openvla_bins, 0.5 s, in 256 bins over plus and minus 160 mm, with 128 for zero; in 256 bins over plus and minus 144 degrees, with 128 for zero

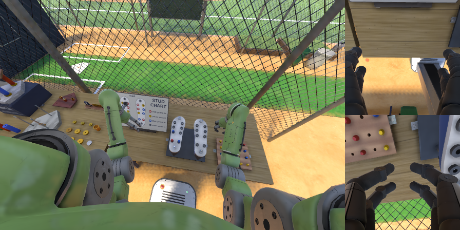R 336 99 794, 4 45 89, -95 -27 18, 24, tips 18 -20 146, 18 20 147, -18 20 147, -18 -20 146. L -281 69 718, 0 57 83, 98 15 -10, 126, tips 18 74 147, 18 -74 147, -18 -74 147, -18 74 147. Base. Camera 917, 0 -57 -83

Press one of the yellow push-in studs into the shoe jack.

168 172 190 128 128 128 48 128 128 128 128 128 128 128 128 128 128 128 128 128 128 128 128 128 128 255 128 128 128 128 128 128 128 128 128 128 128 128 128 128 128
